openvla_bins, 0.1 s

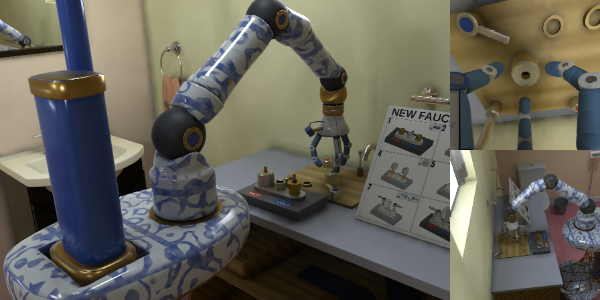R 315 40 1356, 6 95 29, -5 -29 96, 62, tips 0 -39 147, 34 19 146, -34 19 147. Base. Camera 539, -7 -95 -30

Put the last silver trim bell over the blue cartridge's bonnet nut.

129 133 131 129 128 129 105 128 131 128 127 127 128 130 127 128 128 128 128
